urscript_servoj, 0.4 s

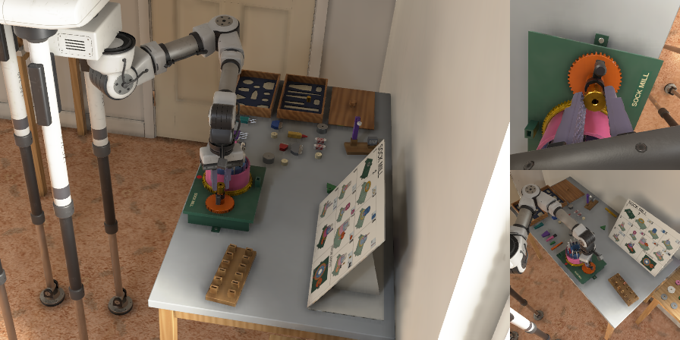R joints -49 99 97 134 88 78 160, 569 -106 124, 0 -1 -100, -90 -43 0, 24. Torso joints 665. Base. Camera 841 -1561 1272, -10 80 -59, 99 16 5
servoj([-0.8478, 1.7264, 1.6950, 2.3416, 1.5438, 1.3683, 2.7868])
rq_move(199)
set_torso([0.665])
set_base([0.000, 0.000, 0.0000])

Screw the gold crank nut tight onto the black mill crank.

servoj([-0.8509, 1.7274, 1.6925, 2.3446, 1.5419, 1.3693, 2.7982])
rq_move(164)
set_base([0.000, 0.000, 0.0001])
